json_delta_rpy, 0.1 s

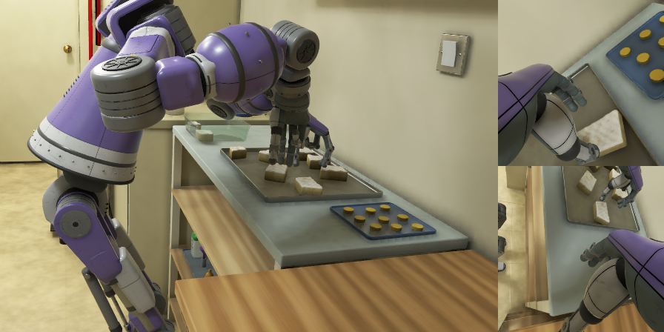R 236 -382 178, -15 -21 -97, 56 79 -26, 96, tips 15 -12 123, 23 106 124, 6 106 125, -10 40 66. L 436 -123 90, 0 0 -100, -100 7 0, 56, tips 14 -11 124, 24 -82 126, 7 -83 126, -10 -41 66. Base. Camera -140 -1239 441, 33 90 -29, 94 -32 7

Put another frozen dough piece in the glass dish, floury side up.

{"left": {"position": {"x": 0.0, "y": -0.1, "z": -5.9}, "grip": 0.60, "thumb": {"thumb_x": 0.5, "thumb_y": 1.5, "thumb_z": 0.0}, "index": {"index_x": 0.0, "index_y": -1.5, "index_z": 0.0}, "middle": {"middle_x": 0.0, "middle_y": -1.5, "middle_z": 0.0}}}
